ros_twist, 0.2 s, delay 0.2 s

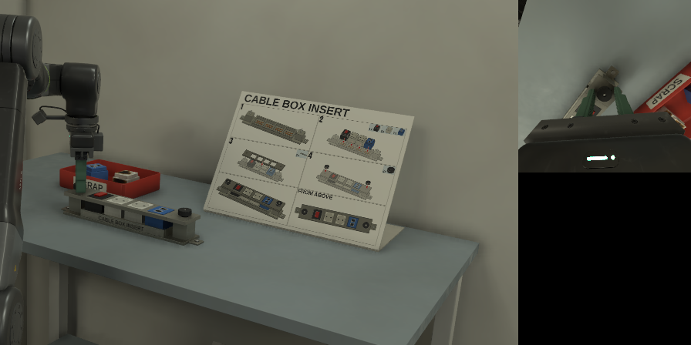R 292 489 915, 0 0 -100, 14 99 0, 35. Base. Camera 30 -1039 1352, 40 89 -24, 92 -39 8

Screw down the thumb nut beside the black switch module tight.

twist: {linear: {x: -0.001, y: -0.001, z: -0.002}, angular: {x: 0.00, y: 0.00, z: 0.02}}
gripper: {position: 0.000}
cmd_vel: {linear: {x: 0.000, y: 0.000}, angular: {z: 0.00}}
